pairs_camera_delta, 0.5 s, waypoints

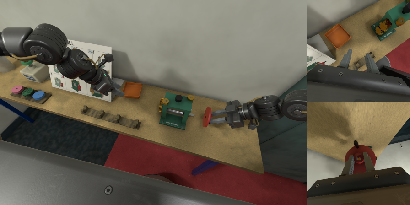R 278 73 618, -68 26 69, -28 78 -56, 28. L -153 -55 581, 45 31 84, 48 71 -52, 41. Base. Head 12 54. Camera 1485, 0 -59 -81

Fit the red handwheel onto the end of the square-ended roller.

R: position x=+0 y=+9 z=+13 rotation rx=+0.2 ry=+0.0 rz=+0.3 grip=-28 | L: position x=+0 y=+0 z=+0 | base forward=+0 left=+0 turn_left=+0.0
